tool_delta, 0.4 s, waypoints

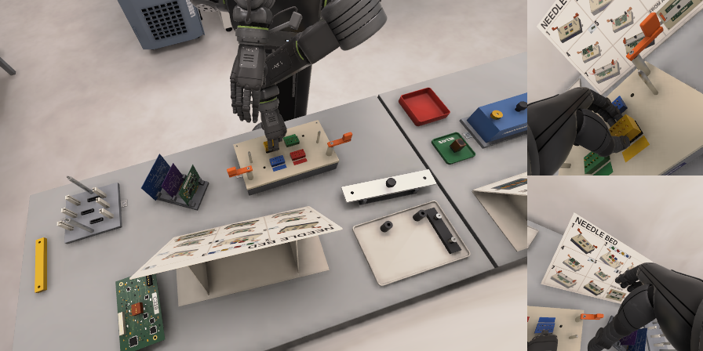R -42 452 421, 0 100 0, -22 0 -98, 81, tips 13 -10 103, 18 89 104, 3 90 105, -11 90 102, -24 88 86. L -23 709 481, 1 100 0, -29 0 96, 19, tips 13 -22 105, 20 -54 105, 6 -54 105, -8 -35 47, -18 -35 42. Base. Camera 794, -6 89 46, 100 7 0

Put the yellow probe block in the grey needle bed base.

R500500500500500500500 L499500502500500500485t501483495i499508497m499508497r500501501l500500500 B500500500
